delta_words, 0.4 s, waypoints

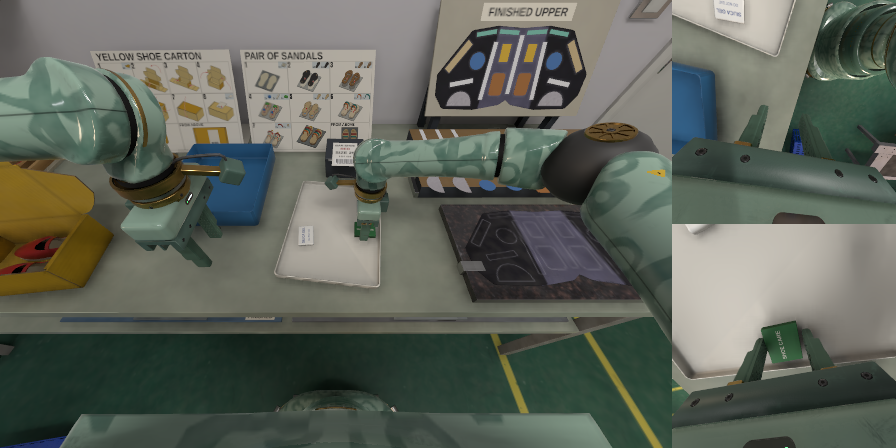R 72 478 362, 0 100 -1, 5 1 100, 50. L -205 312 199, 1 100 -1, 0 -1 -100, 44. Base. Head 0 52. Camera 495, 0 79 61, 100 0 0

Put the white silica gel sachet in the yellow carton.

R up 1 near 1 tipaway 0 close 4 L near 1 B500500500 E501500
